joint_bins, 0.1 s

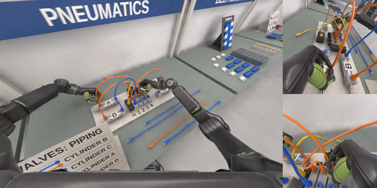R joints 41 21 -41 77 85 -50 9, 543 18 950, -27 74 -62, 90 42 10, 0, tips 18 36 107, 19 51 108, 7 45 62, -10 43 56, -22 42 51. L joints 61 59 -77 68 143 -74 -34, 443 267 950, -56 -57 -60, -73 68 3, 0, tips 18 -35 108, 19 -50 108, 6 -45 62, -10 -43 56, -22 -42 50. Torso joints 477. Base. Head 0 50. Camera 100 1 1441, 64 0 -77, 0 -100 0

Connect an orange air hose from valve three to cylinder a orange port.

128 128 128 128 128 128 128 0 128 130 127 128 126 126 128 128 128 128 128 128 128 128 128 128 128 128 128 128 128 128 0 128 126 127 128 129 126 128 128 128 128 128 128 128 128 128 128 128 128 128 128 128
